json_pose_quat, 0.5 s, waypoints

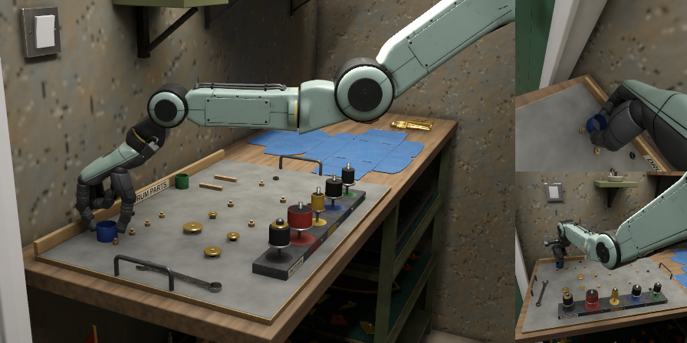R 724 431 43, 0 0 -100, 86 50 0, 19, tips 19 30 149, 20 84 150, 8 52 84, -13 48 75. Base. Camera -164 1154 514, 57 -76 -31, -80 -60 1
{"arm": {"position": [0.724, 0.431, 0.043], "rotation": [0.001, 0.498, 0.867, 0.002], "gripper": 0.019, "thumb": [0.019, 0.030, 0.149], "index": [0.020, 0.084, 0.150], "middle": [0.008, 0.052, 0.084], "ring": [-0.013, 0.048, 0.075]}, "base": [0.000, 0.000, 0.000]}

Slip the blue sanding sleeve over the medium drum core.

{"arm": {"position": [0.719, 0.424, 0.064], "gripper": 0.004, "thumb": [0.019, 0.034, 0.148], "index": [0.020, 0.080, 0.149], "middle": [0.008, 0.053, 0.083], "ring": [-0.013, 0.049, 0.074]}}
